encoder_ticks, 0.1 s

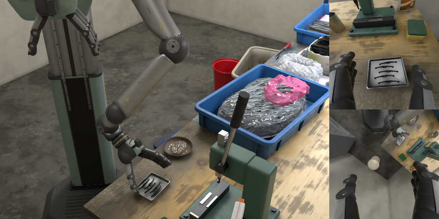R joints 131 -17 -121 57 -78 56 69, 551 103 597, 0 0 -100, 0 100 0, 126, tips 0 -75 145, 23 74 147, 0 74 147, -23 74 147. L joints 40 32 -100 84 -40 -88 -105, 452 292 54, 51 59 -63, 67 -73 -14, 126, tips 0 76 145, 23 -74 147, 0 -74 147, -23 -74 147. Torso joints 919. Camera 1401 271 987, -82 6 -57, 9 100 -2
3539,1854,675,2697,1164,2681,2833,126,0,-75,145,23,74,147,0,74,147,-23,74,147,2504,2412,914,3009,1593,1048,851,126,0,76,145,23,-74,147,0,-74,147,-23,-74,147,919

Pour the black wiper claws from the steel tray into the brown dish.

3539,1854,675,2697,1164,2681,2833,126,0,-75,145,23,74,147,0,74,147,-23,74,147,2507,2406,910,3000,1594,1053,851,126,0,76,145,23,-74,147,0,-74,147,-23,-74,147,919
